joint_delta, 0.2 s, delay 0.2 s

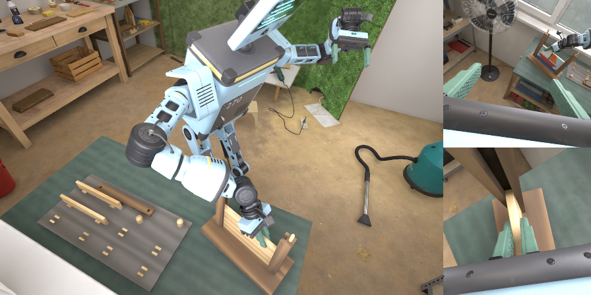R joints -50 117 51 106 -118 43 56, 568 -375 159, 54 2 -84, 4 -100 0, 12. L joints 88 66 -16 124 -74 77 11, 420 243 526, 54 -69 -48, -77 -64 5, 110. Torso joints 448. Base. Camera 688 -727 930, -49 51 -71, 70 71 3

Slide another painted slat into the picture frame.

R500500500500500500500520 B500500500
